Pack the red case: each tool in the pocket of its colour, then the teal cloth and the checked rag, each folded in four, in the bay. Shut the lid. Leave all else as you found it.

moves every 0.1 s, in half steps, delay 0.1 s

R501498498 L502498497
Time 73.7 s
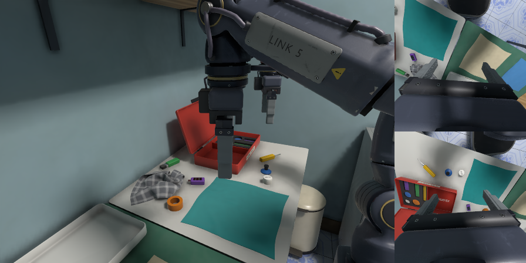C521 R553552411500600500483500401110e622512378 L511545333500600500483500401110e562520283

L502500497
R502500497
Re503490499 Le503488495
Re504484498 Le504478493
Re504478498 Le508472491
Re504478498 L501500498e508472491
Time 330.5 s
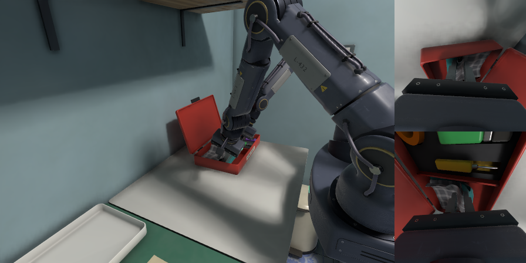C521 R531603457453587487581537454016e610494481 L520603438486587547419462545016e540483372

Re471470471
Re476478475
hold
Re484488484
R503496498503500501500 L502496496501500502500
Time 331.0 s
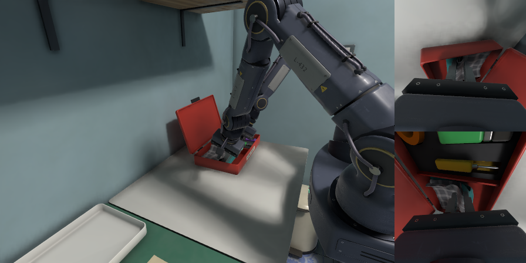C521 R531603456453587487581537454016e605489475 L520603438486587547419462545016e540483372

R508490493507500508500 L508492493504500507500
R514484489508498514500 L514484489508500514500
R522476482512498521500e472452437 L522476487513500522500
R527470482515500526500 L526468485515498526500
R526462485514502524500 L525464483513498522500e584478516
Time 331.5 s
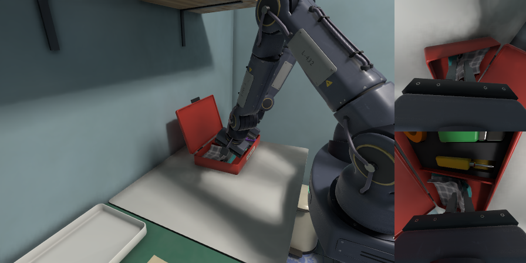C521 R535598454441581494575552458016e599478461 L524598436474580554425448542016e554479377

R522460487508502514500 L521462485508500514500
R513462487497500495500 L516462491498500497500
R507462489489498481500 L510462494489500481500
R506468494487500478500 L506464494488500479500
R506468503493500483500 L501468490490500483500
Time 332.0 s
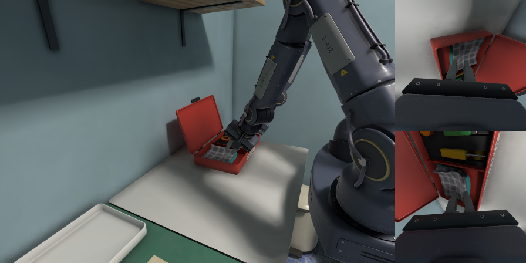C521 R538590452443582493576549458016e611473462 L528590434476581553424450542016e557472369

R505456513 L491466477
R504440523499500498500 L479458461
R497422534 L470450437
R491412536497502499540 L462446425499500498500
R485426530496512500540 L463454422492494495500
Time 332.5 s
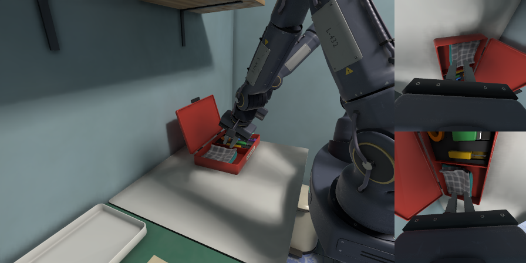C521 R539575458447584491578544456016e632476468 L523579424480584550421456544016e550465350

R484452521493522500540 L469468428485486490500
R483470515492530498540 L475480431477480485500
R485476514489534497540 L476486428474478483500
R486478511489536497540 L476488424474478483500
R486478511489536497540 L475488422475478485500
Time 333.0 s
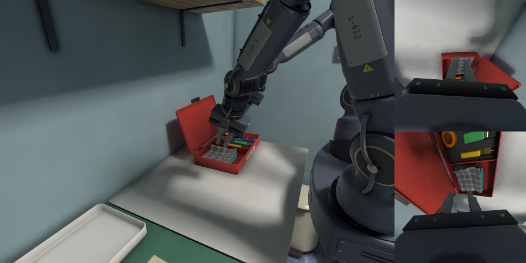C521 R535565463448585496567538436050e631472463 L516573406484593533412472538016e551461338

R482478513489536497531 L476488419474478483500
R480478514489536497500 L476488419474478483500
R480478514489536497500 L477488421474478483500
R478476513489536497500 L477488425475478485500
R479476515489536497500 L482490438478482487500e499502505
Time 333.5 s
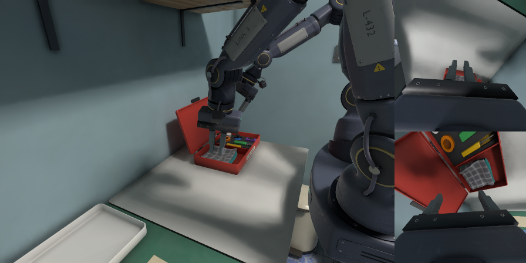C521 R530560467450587504543529415088e626469459 L510570386495599510403493524016e551461333

R479476515489536497500 L487492454483488491500
R480476514489536497500 L495494475491494496500
R479476515489536497500
R478476513489536497500
R478476513489536497500 L502500499
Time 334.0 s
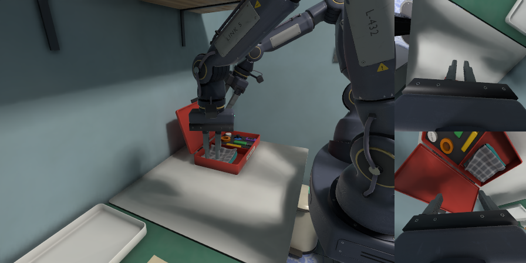C521 R524554471455589511515519403088e621469458 L507568378500600500401500516016e551461334

R479476515489538497500e474506504
R480476514489536497500
R482478513489536497500
R481480511489536497500
R483484510489536497500
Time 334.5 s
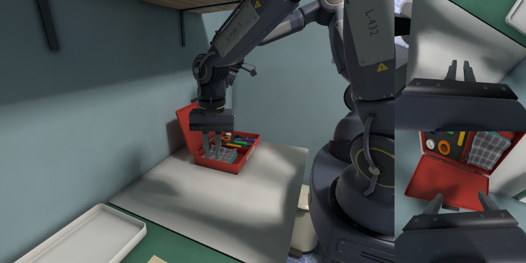C521 R518548475463592515479508402088e614470458 L507568378500600500401500516016e551461334

R484486509489536497500
R484488509489536497500
R483488510492532498500
R472488516495522499500
R460486523497512499500
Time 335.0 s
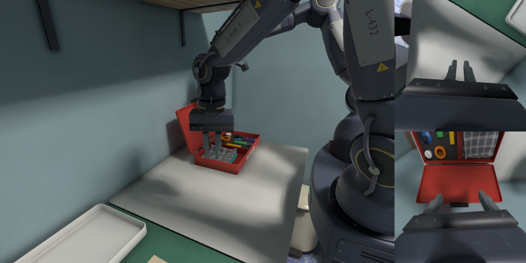C521 R513545477469594517454501411088e606472457 L507569378500600500401500516016e551461334

R446490534
R438496537
R440502533
R451504527
R474502515
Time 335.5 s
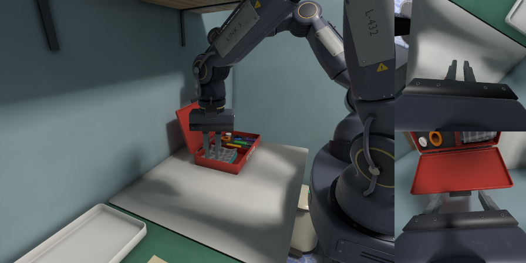C521 R499544486471594517451500413088e592481460 L507569378500600500401500516016e551461334

hold
hold
hold
hold
hold
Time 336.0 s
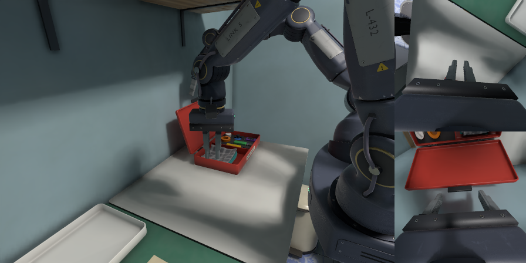C521 R497545487470594517451501413088e591482460 L507568378500600500401500516016e551461334

hold
R502496499
hold
R502498499
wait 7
R497514502
R492530507
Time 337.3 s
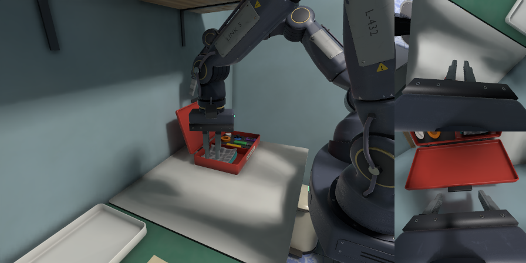C521 R497545487470594517451500413088e590482460 L507568378500600500401500516016e551461334

R489542509
R491536508
R495522503
hold
hold
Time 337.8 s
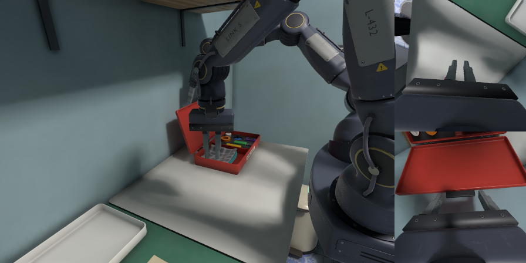C521 R494553489470594517451501413088e588486461 L507569378500600500401500516016e551461334

R502498499500500500496
R502498499
hold
hold
R502498499500500500496
hold
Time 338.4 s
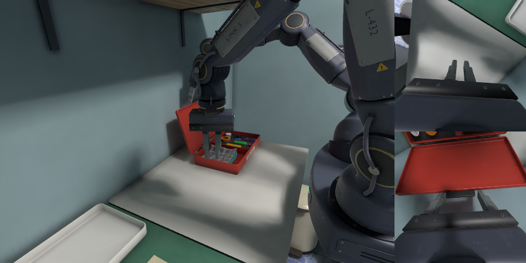C521 R494553489471594517451501413081e587486461 L507568378500600500401500516016e551461334

R502498499500500500496
hold
R503498498501500502496
hold
R502498499500500500496
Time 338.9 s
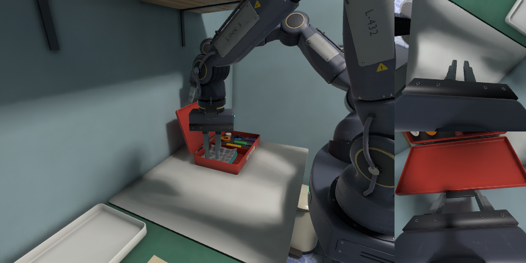C521 R495553489470594517451501413073e588485461 L507568378500600500401500516016e551461334

hold
R502500499500500500496
hold
hold
hold
R524492486501500502500
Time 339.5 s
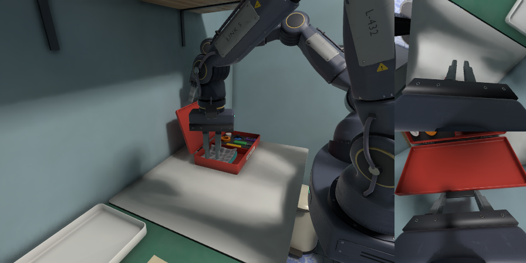C521 R495553489470594517451500413070e588485461 L507569378500600500401500516016e551461334

R548484472503500505500e555460498
R572482457504500507500
R581486452504500507500
R584496450504500507500
R586504449504500507500
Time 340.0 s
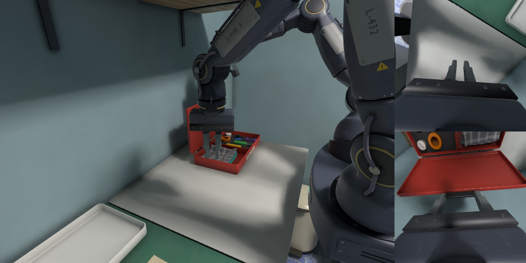C521 R511550480464591521451500413070e606472458 L507568378500600500401500516016e551461334

R584514450504500507500
R583522451504500507500
R579532453504500507500
R578540454504498507500
R571546458504500507500
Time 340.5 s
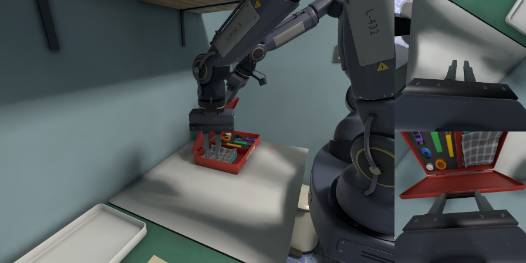C521 R531556468457587524451500413070e623464449 L507568378500600500401500516016e551461334

R567552460504500507500
R561558466506500506500
R551556472506500506500
R546558475504500507500e484504505
R539558479503500505500e479512524
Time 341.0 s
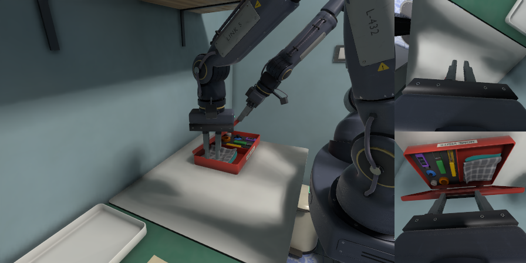C521 R546570460452583528451500413070e625462446 L507568378500600500401500516016e551461334

R534560480503500505500e475524545
R534568482506500506500e465542570
R532578483507500508500
R522570487504500507500
R514556489503500505500
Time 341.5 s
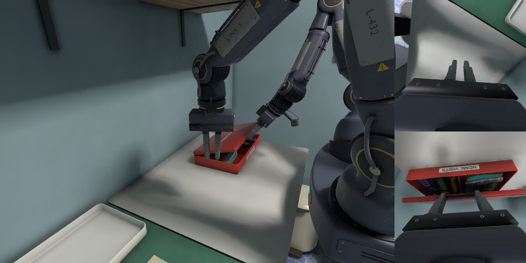C521 R554588456447579530451500413070e615474463 L507568378500600500401500516016e551461334

R509542492503500505500
R506534494
R506532494502500503500
R504530495
R505522497
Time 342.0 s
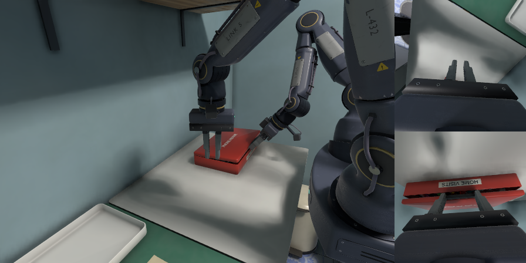C521 R555598455444577531451500413070e607487474 L507568378500600500401500516016e551461334

R502508499500500500500
hold
hold
R502502499500500500525 L502498499500500500540
L502498499500500500540
L502498499500500500540
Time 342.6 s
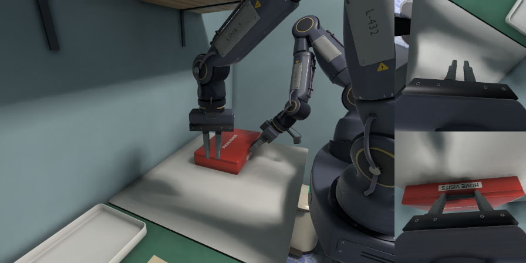C521 R555599455443576532451500413074e606488475 L507568378500600500401500516016e551461334

R502500499 L501500497500500500540
L501500497500500500540
L501500497500500500540
L502498499500500500533
hold
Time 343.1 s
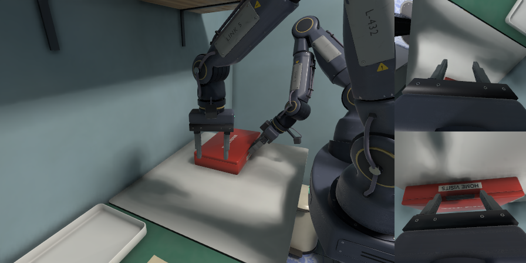C521 R555599455444576531451500413095e606488475 L507569378500600500401500516076e551461334

hold
hold
R503490498
R511466496
R517438497501500497500
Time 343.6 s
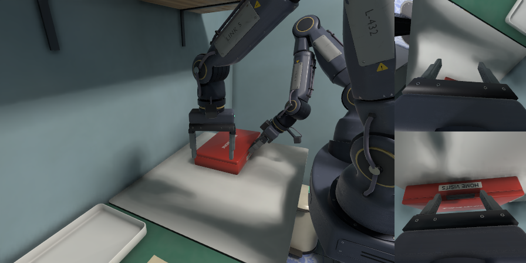C521 R556596455444576531451500413095e609485473 L507568378500600500401500516089e551461334

R514414508499500494500
R505406516498500492500
R499418517497500495500
R497440511496500498500
R499470505
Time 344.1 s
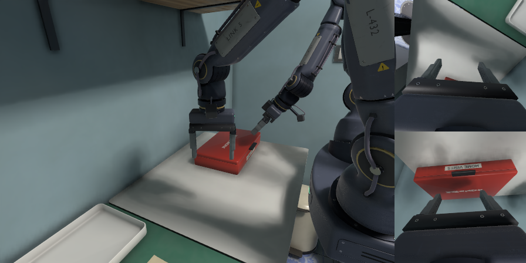C521 R557577458447579530451500413095e629464451 L507568378500600500401500516089e551461334

hold
hold
hold
hold
hold
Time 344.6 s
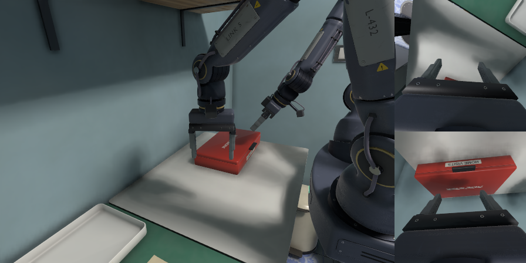C521 R557576458447580530451500413095e630464450 L507568378500600500401500516089e551461334

R502498499
hold
hold
hold
hold
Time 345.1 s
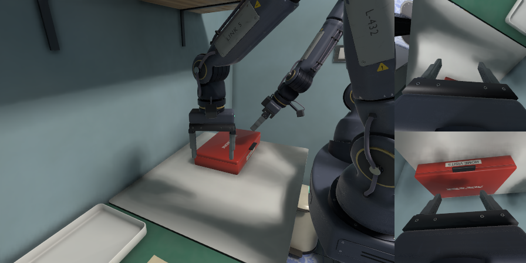C521 R557576458447580530451500413095e630464450 L507568378500600500401500516089e551461334

done
